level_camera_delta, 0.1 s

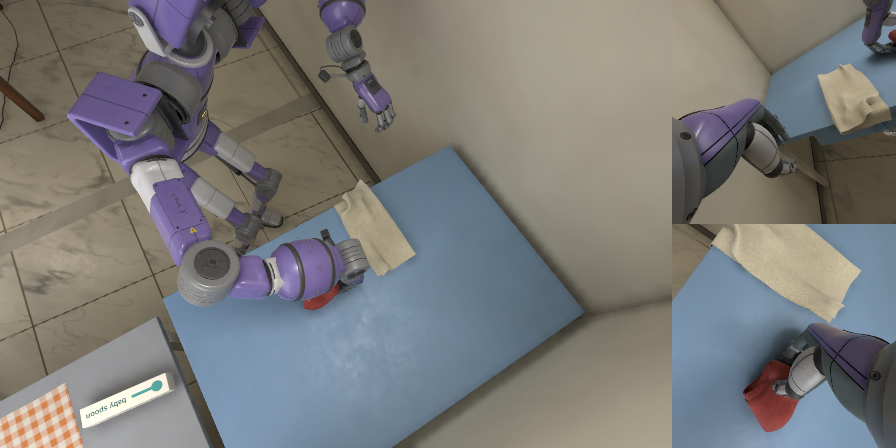R -7 983 215, -57 78 -27, 70 63 33, 17, tips 15 28 125, 21 61 125, 4 59 125, -12 64 121. L 108 871 640, 7 100 -6, -75 10 66, 32, tips 15 -24 124, 21 -70 125, 4 -70 125, -12 -71 122. Base. Camera 1785, 1 93 36, 100 -1 0

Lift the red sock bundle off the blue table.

R498501499497500507492t500505500i500496500m500497500r500496500 L500500500500500500501t500500500i500500500m500500500r500500500 B500500500
